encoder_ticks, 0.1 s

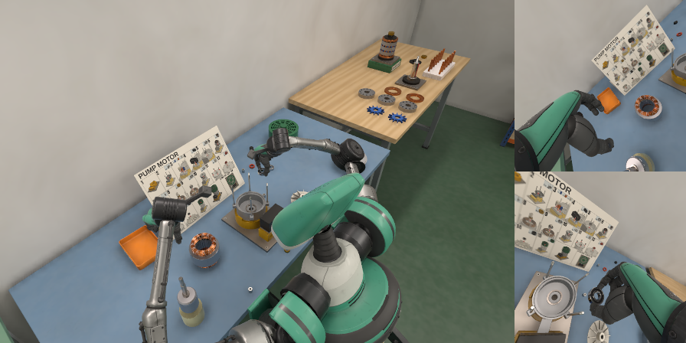R joints 119 52 -63 116 -106 112 -108, 511 -195 245, -1 -1 -100, 95 -32 -1, 17, tips 15 25 124, 16 68 125, 6 45 63, -10 43 56, -22 42 51. L joints 153 66 -86 109 101 -95 36, 473 240 332, 0 -1 -100, -98 17 0, 55, tips 15 -12 125, 24 -81 125, 7 -82 126, -10 -40 66, -21 -39 59. Torso joints 109. Base. Camera -96 499 1056, 50 -55 -66, -75 -66 -3
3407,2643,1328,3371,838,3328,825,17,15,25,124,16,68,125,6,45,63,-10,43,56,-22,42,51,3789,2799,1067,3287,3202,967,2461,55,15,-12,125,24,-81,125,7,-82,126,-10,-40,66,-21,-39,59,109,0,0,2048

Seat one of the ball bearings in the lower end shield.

3482,2580,1219,3332,858,3271,869,2,16,42,119,17,52,121,6,45,63,-10,43,56,-21,41,51,3782,2802,1062,3293,3198,973,2463,55,16,-11,125,24,-82,125,7,-82,126,-10,-40,66,-21,-39,58,113,0,0,2048
